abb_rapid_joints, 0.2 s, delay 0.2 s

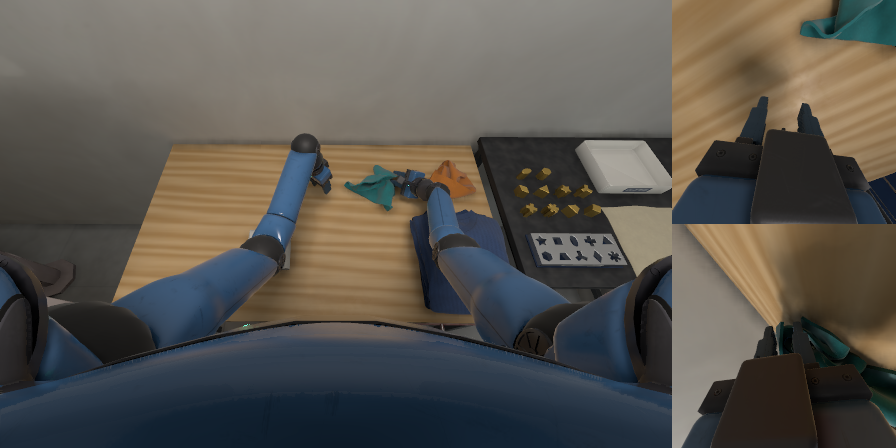R joints 13 30 35 65 -38 33, 720 -237 839, 73 40 -56, -66 19 -72, 26. L joints -14 30 68 6 -88 -25, 627 51 914, 14 -14 -98, -64 -77 2, 45. Torso joints 757. Base. Head 0 63. Camera 94 0 1663, 46 0 -89, 0 -100 0
T_ROB_R: MoveAbsJ [13.0,30.5,35.5,65.0,-37.6,33.0], vmax, fine, tool0;
T_ROB_R: g_MoveTo 25.9;
T_ROB_L: MoveAbsJ [-14.5,30.0,68.0,5.7,-88.1,-24.9], vmax, fine, tool0;
T_ROB_L: g_MoveTo 44.5;
Set_torso [757.1];
Set_base [0.0,0.0,0.0];
Set_head [0.1,62.9];

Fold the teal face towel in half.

T_ROB_R: MoveAbsJ [12.8,32.1,32.4,66.5,-36.7,30.9], vmax, fine, tool0;
T_ROB_R: g_MoveTo 18.9;
Set_base [0.1,0.0,0.0];
